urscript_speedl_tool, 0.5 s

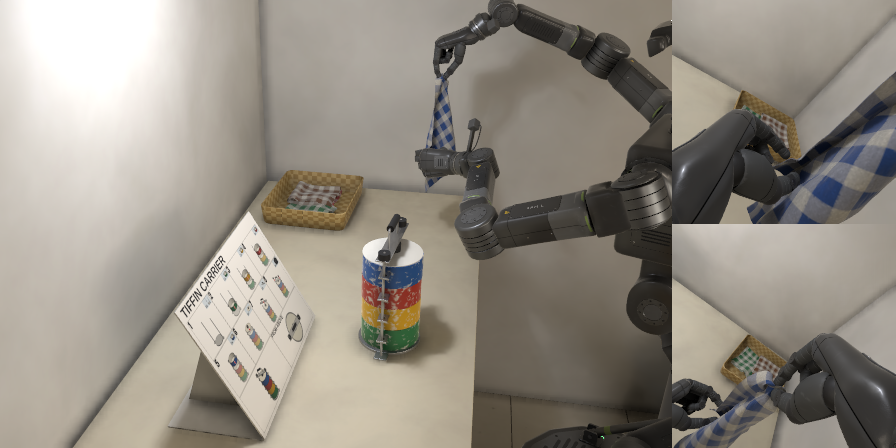R 283 493 1902, -21 98 3, -96 -21 16, 0, tips 16 39 123, 20 53 124, 6 45 63, -11 43 56, -22 42 51. L 253 706 1877, -7 26 96, 100 0 7, 9, tips 15 -30 125, 16 -64 125, 6 -44 75, -10 -40 66, -22 -39 60. Base. Camera 954, 0 44 90, 100 0 0

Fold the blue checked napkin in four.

speedl(in_tool([0.000, 0.000, 0.000, 0.00, 0.00, 0.00]), a=5) # right
rq_move(255) # right
set_thumb([0.000, 0.000, 0.000]) # right
set_index([0.000, 0.000, 0.000]) # right
set_middle([0.000, 0.000, 0.000]) # right
set_ring([0.000, 0.000, 0.000]) # right
set_little([0.000, 0.000, 0.000]) # right
speedl(in_tool([-0.002, 0.000, 0.001, 0.00, 0.00, 0.00]), a=5) # left
rq_move(242) # left
set_thumb([0.000, -0.011, 0.002]) # left
set_index([0.000, 0.011, 0.000]) # left
set_middle([0.000, 0.000, 0.000]) # left
set_ring([0.000, 0.000, 0.000]) # left
set_little([0.000, 0.000, 0.000]) # left
set_base([0.000, 0.000, 0.000])
